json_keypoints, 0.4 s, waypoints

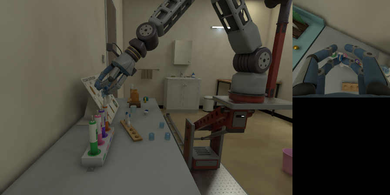R 455 -698 260, 20 -64 -74, -89 -43 13, 16, tips 18 -16 147, 18 16 146, -18 7 143, -18 -8 143. Camera 1013 -575 347, -98 6 -21, 5 100 2
{"arm": {"points": [430.4, -621.6, 348.6, 470.9, -690.7, 257.5, 438.8, -706.3, 262.2], "thumb": [18.4, -16.2, 146.6], "index": [18.4, 15.8, 146.2], "middle": [-18.4, 7.4, 143.0], "ring": [-18.4, -8.0, 143.4]}}

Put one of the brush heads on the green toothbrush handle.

{"arm": {"points": [474.6, -632.2, 322.5, 514.2, -721.0, 249.8, 479.5, -730.5, 251.4], "thumb": [18.4, -15.8, 146.9], "index": [18.4, 16.3, 146.6], "middle": [-18.4, -8.7, 134.6], "ring": [-18.4, 8.3, 134.7]}}
